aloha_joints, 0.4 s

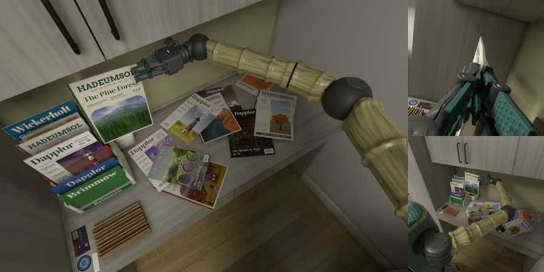R joints 82 28 99 61 -9 -60 93, 953 28 454, -6 100 1, 100 6 -4, 3. Torso joints 725. Base. Camera 340 66 909, 52 -20 -83, -46 -89 -7
[1.428, 0.485, 1.726, 1.072, -0.154, -1.051, 1.626, 0.02, 0.725, 0.000, 0.000, 0.000]

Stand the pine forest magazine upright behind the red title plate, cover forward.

[1.421, 0.446, 1.735, 1.109, -0.166, -0.976, 1.635, 0.00, 0.725, 0.000, 0.000, 0.000]
